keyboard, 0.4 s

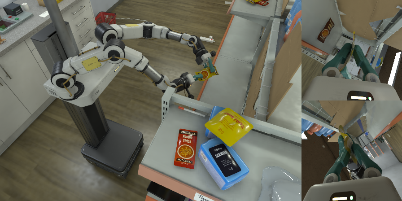R 232 769 787, 86 12 49, -28 92 27, 1. L 298 755 817, 42 37 -83, 16 -93 -33, 1. Camera 961, -3 77 64, 100 4 0

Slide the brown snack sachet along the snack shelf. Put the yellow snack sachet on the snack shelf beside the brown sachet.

R> r10 s5 i3 e3 l5 x1 L> x1
